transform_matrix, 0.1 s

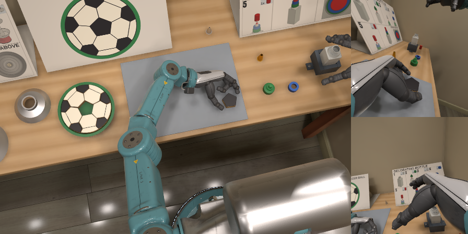R 437 -297 270, 36 72 -59, 92 -36 13, 96, tips 15 -12 123, 21 106 124, 4 106 125. L 456 -58 31, -69 -45 -57, -54 84 0, 39, tips 15 -9 125, 15 -83 125, 6 -44 74. Base. Camera 106 194 1352, 24 -5 -97, -22 -98 0
right matrix: 0.122 0.923 0.364 0.437 0.595 -0.362 0.718 -0.297 0.794 0.129 -0.593 0.270; gripper: 0.096; thumb: 0.015 -0.012 0.123; index: 0.021 0.106 0.124; middle: 0.004 0.106 0.125
left matrix: -0.477 -0.543 -0.691 0.456 -0.309 0.840 -0.446 -0.058 0.823 0.001 -0.568 0.031; gripper: 0.039; thumb: 0.015 -0.009 0.125; index: 0.015 -0.083 0.125; middle: 0.006 -0.044 0.074
base: 0.000 0.000 0.000

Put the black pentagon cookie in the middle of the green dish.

right matrix: 0.121 0.923 0.364 0.437 0.595 -0.361 0.718 -0.297 0.794 0.130 -0.593 0.271
left matrix: -0.478 -0.543 -0.690 0.456 -0.309 0.840 -0.446 -0.058 0.822 0.000 -0.570 0.020; gripper: 0.037; thumb: 0.016 -0.009 0.125; index: 0.015 -0.081 0.125
